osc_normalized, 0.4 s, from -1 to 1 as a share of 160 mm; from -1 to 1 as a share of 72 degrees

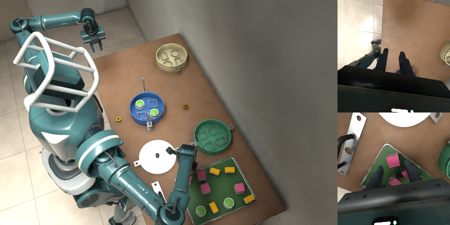R 323 -362 94, 0 1 -100, 85 53 0, 54. L 364 398 227, 0 0 -100, 94 -34 0, 28. Base. Camera -53 -742 1435, 32 42 -85, 78 -62 -1

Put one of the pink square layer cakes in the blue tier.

[-0.003, -0.031, -0.085, 0.000, 0.000, 0.000, 0.01, 0.000, 0.000, 0.000, 0.000, 0.000, 0.000, 0.49, 0.000, 0.000, 0.000]
